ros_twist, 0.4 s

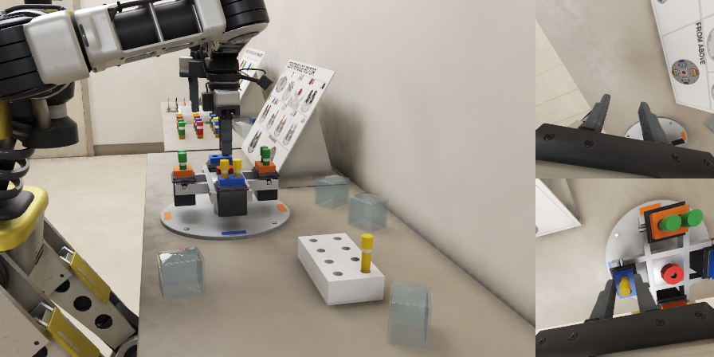R 351 117 122, 0 0 -100, 0 -100 0, 29. L 329 333 171, 0 0 -100, 82 -57 0, 46. Base. Camera 225 -960 367, 19 94 -28, 98 -20 0

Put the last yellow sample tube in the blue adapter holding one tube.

right_twist: {linear: {x: 0.001, y: -0.008, z: 0.072}, angular: {x: 0.00, y: 0.00, z: 0.00}}
right_gripper: {position: 0.029}
left_twist: {linear: {x: 0.000, y: 0.000, z: 0.000}, angular: {x: 0.00, y: 0.00, z: 0.00}}
left_gripper: {position: 0.046}
cmd_vel: {linear: {x: 0.000, y: 0.000}, angular: {z: 0.000}}
